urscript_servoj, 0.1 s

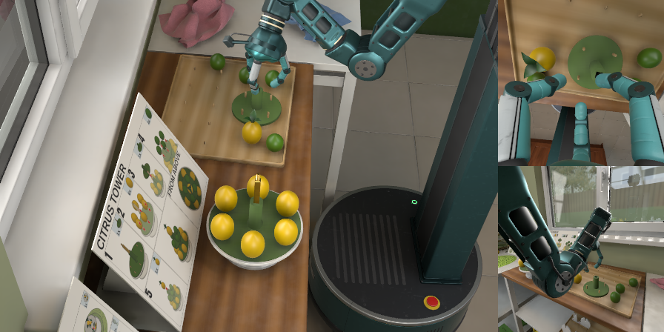R joints 15 16 116 45 -111 124, 458 -23 131, 6 2 -100, -43 -90 -4, 47, tips 0 -32 152, 27 16 153, -27 16 152. Torso joints 658. Base. Camera 504 1354 1320, -1 -68 -74, -100 -2 4
servoj([0.2655, 0.2706, 2.0162, 0.7813, -1.9449, 2.1627])
rq_move(175)
set_thumb([0.000, -0.032, 0.152])
set_index([0.027, 0.016, 0.153])
set_middle([-0.027, 0.016, 0.152])
set_torso([0.658])
set_base([0.000, 0.000, 0.0000])

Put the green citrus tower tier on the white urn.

servoj([0.3108, 0.2939, 1.9387, 0.7323, -1.9222, 2.1724])
rq_move(177)
set_thumb([0.000, -0.032, 0.153])
set_index([0.027, 0.016, 0.152])
set_middle([-0.026, 0.015, 0.153])
